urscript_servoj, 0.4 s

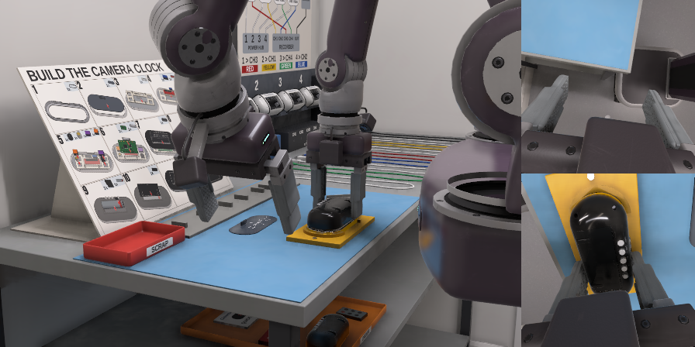R joints 21 15 34 117 0 14 -105, 325 -289 818, 0 0 -100, 99 -11 0, 55. L joints 0 -8 54 103 46 44 -133, 336 77 900, -5 -50 -87, -99 11 -1, 94. Torso joints 643. Base. Camera 71 734 1089, 35 -92 -20, -93 -35 0
servoj([0.3621, 0.2619, 0.5981, 2.0422, 0.0042, 0.2359, -1.8244]) # right
rq_move(106) # right
servoj([-0.0029, -0.1345, 0.9391, 1.7976, 0.7974, 0.7670, -2.3284]) # left
rq_move(0) # left
set_torso([0.643])
set_base([0.000, 0.000, 0.0000])

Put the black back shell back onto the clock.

servoj([0.3646, 0.2697, 0.6029, 2.0383, 0.0068, 0.2271, -1.8293]) # right
rq_move(127) # right
set_base([0.000, 0.000, 0.0001])
